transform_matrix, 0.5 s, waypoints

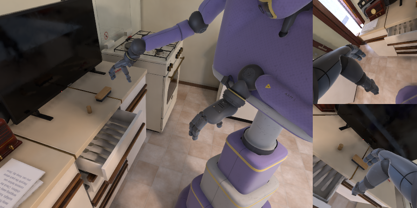R 410 -552 1015, -2 -1 -100, 71 -71 -1, 76, tips 17 -6 106, 26 86 107, 7 86 107. L 285 -29 1082, 0 0 -100, -100 0 0, 83, tips 17 11 104, 26 -92 107, 7 -92 107. Camera 621 276 1511, -35 -70 -62, -90 43 2
right matrix: 0.708 0.706 -0.016 0.410 0.706 -0.708 -0.007 -0.552 -0.016 -0.007 -1.000 1.015; gripper: 0.076; thumb: 0.017 -0.006 0.106; index: 0.026 0.086 0.107; middle: 0.007 0.086 0.107
left matrix: 0.000 -1.000 -0.002 0.285 -1.000 0.000 0.002 -0.029 -0.002 0.002 -1.000 1.082; gripper: 0.083; thumb: 0.017 0.011 0.104; index: 0.026 -0.092 0.107; middle: 0.007 -0.092 0.107

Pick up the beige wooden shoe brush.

right matrix: 0.708 0.706 -0.010 0.410 0.706 -0.708 -0.010 -0.552 -0.014 0.000 -1.000 1.016; thumb: 0.017 -0.005 0.105
left matrix: 0.000 -1.000 -0.001 0.286 -1.000 0.000 0.001 -0.029 -0.001 0.001 -1.000 0.952
